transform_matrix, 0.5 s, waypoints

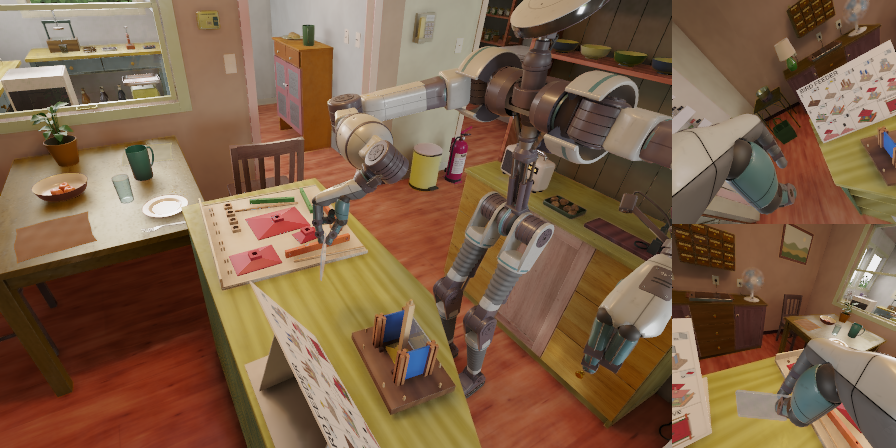R 740 35 220, 27 19 -94, 68 -74 4, 0, tips 21 48 153, 25 66 155, 9 56 79. L 580 632 348, 0 0 -100, -98 -20 0, 15, tips 21 -33 153, 23 -83 155, 8 -54 93. Base. Camera 1108 766 822, -40 -72 -56, -88 47 2
right matrix: 0.686 0.677 0.269 0.740 0.650 -0.735 0.194 0.035 0.329 0.042 -0.944 0.220; gripper: 0.000; thumb: 0.021 0.048 0.153; index: 0.025 0.066 0.155; middle: 0.009 0.056 0.079
left matrix: 0.201 -0.980 0.003 0.580 -0.980 -0.201 -0.002 0.632 0.002 -0.003 -1.000 0.348; gripper: 0.015; thumb: 0.021 -0.033 0.153; index: 0.023 -0.083 0.155; middle: 0.008 -0.054 0.093
base: 0.000 0.000 0.000

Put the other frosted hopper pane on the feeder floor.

right matrix: 0.523 0.824 0.219 0.724 0.784 -0.565 0.257 0.157 0.335 0.037 -0.941 0.236; gripper: 0.001; thumb: 0.022 0.059 0.149; index: 0.027 0.055 0.151
left matrix: 0.201 -0.980 0.004 0.580 -0.980 -0.201 -0.002 0.633 0.003 -0.003 -1.000 0.347; index: 0.023 -0.082 0.155
